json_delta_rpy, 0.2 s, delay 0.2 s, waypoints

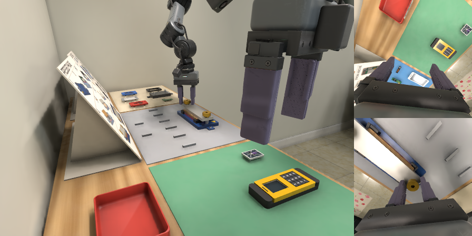R 264 -254 53, 0 -1 -100, 67 -74 0, 39. L 549 326 216, 5 -3 -100, -98 -18 -4, 94. Base. Camera 776 464 311, -50 -79 -35, -83 55 -5

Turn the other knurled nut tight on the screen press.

{"right": {"position": {"x": -0.5, "y": 0.9, "z": -0.3}, "rotation": {"roll": 0.1, "pitch": 0.1, "yaw": 0.4}, "grip": 0.00}, "left": {"position": {"x": -0.3, "y": 0.2, "z": 1.0}}, "base": {"forward": 0.1, "left": 0.0, "turn_left": 0.0}}
